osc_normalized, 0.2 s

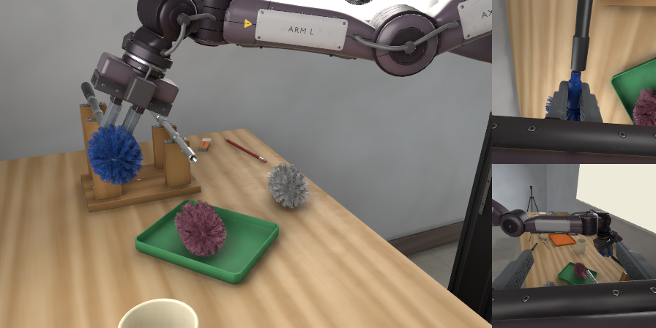R 469 -245 416, 24 97 -7, 96 -22 19, 110. L 769 110 175, 46 8 -88, -87 -16 -47, 14. Camera 717 767 431, -21 -89 -41, -97 22 2

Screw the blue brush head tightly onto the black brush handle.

[0.000, 0.000, 0.000, 0.000, 0.000, 0.000, -1.00, 0.000, -0.017, -0.002, 0.000, 0.000, 0.000, 0.85]
